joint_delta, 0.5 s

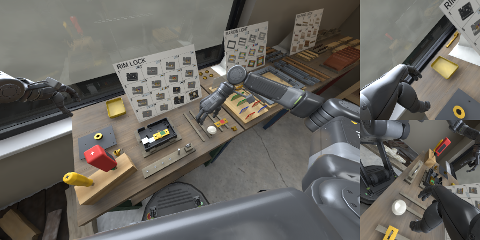R joints 70 58 -71 98 113 -77 -73, 410 -222 81, -1 0 -100, -29 96 0, 66, tips 15 7 124, 23 87 126, 6 87 125, -10 40 66, -21 39 59. L joints 81 70 -72 106 66 -66 38, 522 353 170, 0 -1 -100, -100 1 0, 66, tips 15 -6 124, 23 -87 125, 7 -87 125, -10 -40 66, -21 -39 59. Torso joints 257. Base. Head -11 51. Camera 101 -15 556, 56 -13 -82, -20 -98 1

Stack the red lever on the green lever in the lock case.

R469560509405531451339499t500500500i500500500m500500500r500500500l500500500 L501500500500500499500499t500500500i500500500m500500500r500500500l500500500 B500500500
